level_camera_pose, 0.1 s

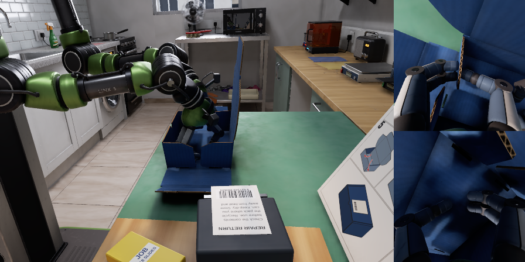R -3 348 664, 4 100 -8, -83 -1 -56, 25, tips 0 -21 128, 12 21 131, -12 21 130. L 48 312 815, 52 85 9, 15 1 -99, 0, tips 0 7 127, 12 -8 129, -12 -8 131. Base. Camera 351, -2 38 92, 100 5 0
R499587416504600492417499444025t500500500i500500500m500500500 L512578454552585509515501401000t500500500i500500500m500500500 B500500500

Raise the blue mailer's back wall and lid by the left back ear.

R499591416501600490417496444046t500480508i500499501m500502501 L512579453553584508514500401000t500488492i500511494m500514489
